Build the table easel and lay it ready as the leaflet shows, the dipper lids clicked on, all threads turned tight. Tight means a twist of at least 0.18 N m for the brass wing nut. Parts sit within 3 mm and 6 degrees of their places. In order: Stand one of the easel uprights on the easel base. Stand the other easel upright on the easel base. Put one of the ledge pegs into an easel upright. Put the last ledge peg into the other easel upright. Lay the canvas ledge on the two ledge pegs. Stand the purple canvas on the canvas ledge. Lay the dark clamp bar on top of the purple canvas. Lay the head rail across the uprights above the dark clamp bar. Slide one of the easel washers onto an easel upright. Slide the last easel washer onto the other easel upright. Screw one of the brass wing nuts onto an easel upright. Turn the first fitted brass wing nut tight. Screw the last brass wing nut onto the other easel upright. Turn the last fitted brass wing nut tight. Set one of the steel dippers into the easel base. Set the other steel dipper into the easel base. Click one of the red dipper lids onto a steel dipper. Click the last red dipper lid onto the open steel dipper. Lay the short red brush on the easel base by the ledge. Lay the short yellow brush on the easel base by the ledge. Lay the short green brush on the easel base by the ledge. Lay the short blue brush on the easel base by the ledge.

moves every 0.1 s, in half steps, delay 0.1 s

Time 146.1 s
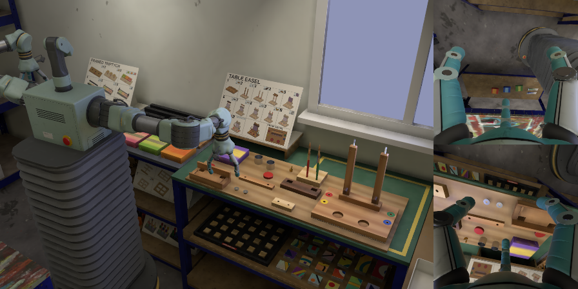C530 R503745627510599502436505577115t500434646i557533646m443533647e469669563 L268694740500600500600500502142t500582647i571459647m429459647e217645693

hold
R490502507501502502500
R480508517503506501500
R461518534504510503500
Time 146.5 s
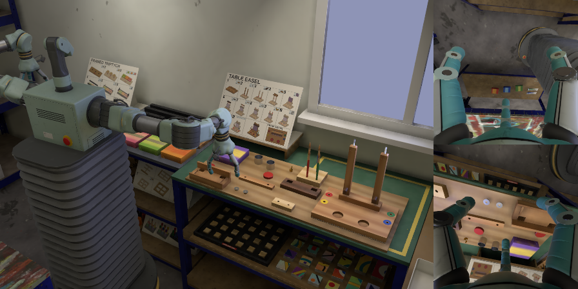C530 R502746628510600503437504577115t500434646i557533646m443533647e469669564 L268693740500600500600500502142t500582647i571459647m429459647e217645693

R448526548506514503500
R433538565507518505500
R423544577510522506500
R424546579508522507500
